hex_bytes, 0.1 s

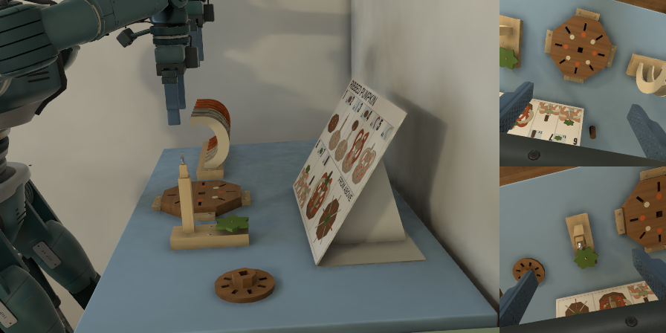R -144 189 1001, -2 100 4, -3 -4 100, 110. L -123 121 1232, 0 100 0, -1 0 100, 110. Base. Camera 455, -2 29 96, 100 6 0

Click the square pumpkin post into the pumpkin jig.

7F58047F78167F9803000800800800800800800000800800800
